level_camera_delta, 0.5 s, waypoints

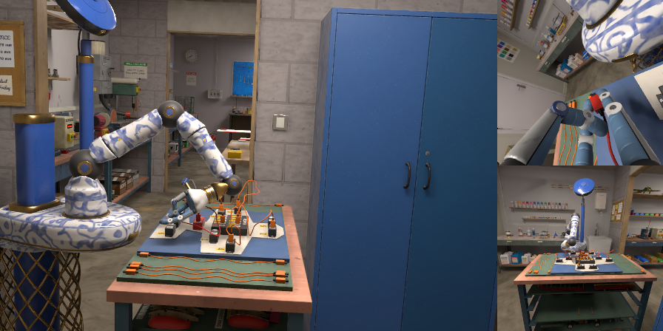R -259 416 1557, -86 35 -38, 26 93 25, 44, tips 0 28 102, 18 33 156, -8 23 153. Base. Camera 555, 1 15 99, 100 -4 0

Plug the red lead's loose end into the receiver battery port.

R494564496484500504485t500500500i487494497m511501496 B500500500
